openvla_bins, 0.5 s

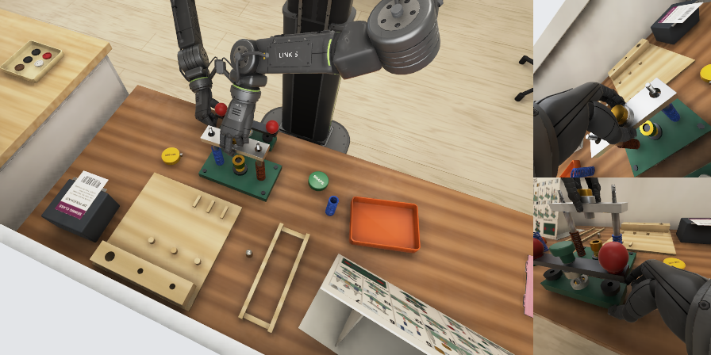R -123 -150 970, 64 59 49, -40 80 -44, 22, tips 12 16 104, 12 63 105, 5 37 53, -8 35 47, -18 35 43. L -75 -85 793, 3 49 87, 41 -80 43, 36, tips 13 -16 105, 20 -64 105, 5 -64 105, -8 -34 49, -18 -34 45. Base. Camera 798, -3 -48 -87

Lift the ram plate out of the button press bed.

128 128 128 128 128 128 23 128 128 128 128 128 128 128 128 128 128 128 128 128 128 128 154 106 101 128 128 128 67 127 130 129 129 126 129 128 127 128 127 127 126 128 127 127 128 128 128
